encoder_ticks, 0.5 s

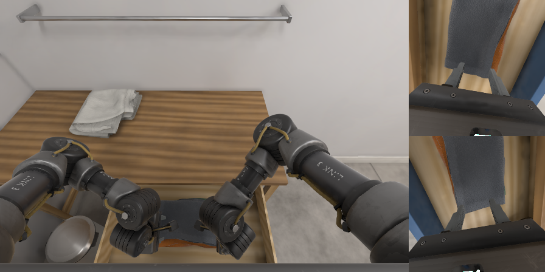R joints 66 -8 -131 121 -78 -56 136, 269 -50 809, 28 14 -95, 96 -1 28, 55. L joints 57 20 -119 130 -79 -67 111, 271 150 810, 28 -14 -95, -96 1 -28, 55. Torso joints 831. Base. Head 0 52. Camera 126 0 1520, 61 0 -79, 0 -100 0
2803,1960,561,3428,1162,1408,3597,55,2697,2274,698,3529,1146,1283,3312,55,831,0,0,2048,2048,2641

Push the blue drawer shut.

2835,1955,554,3453,1181,1430,3609,55,2723,2261,688,3546,1145,1304,3341,50,831,0,0,2048,2049,2641
